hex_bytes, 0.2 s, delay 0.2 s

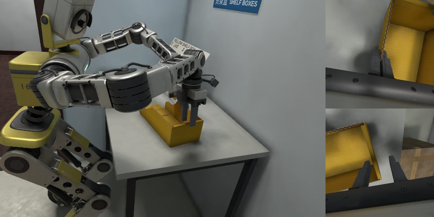R 130 366 638, 7 99 -12, 48 -14 -86, 40. L 142 414 777, 24 86 -44, -87 0 -49, 2. Base. Camera 1257, 5 46 89, 99 -11 0

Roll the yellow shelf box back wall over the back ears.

8057ED8A0800800800A2C7FD8047FE80B7E4802DA2800800800
